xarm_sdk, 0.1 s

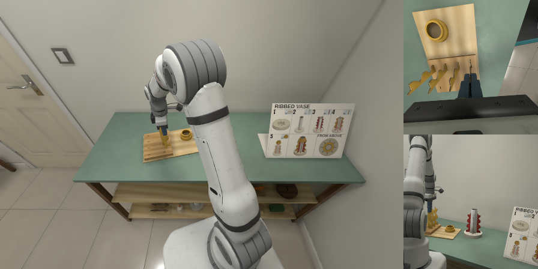R 580 126 979, 1 1 -100, -99 10 -1, 2. Camera 0 125 1525, 66 -22 -71, -31 -95 0
arm.set_servo_cartesian([580.0, 126.0, 978.6, -179.4, 0.4, -95.7])
arm.set_gripper_position(19)

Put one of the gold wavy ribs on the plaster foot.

arm.set_servo_cartesian([577.9, 77.3, 980.4, -179.4, 0.4, -100.2])
arm.set_gripper_position(0)
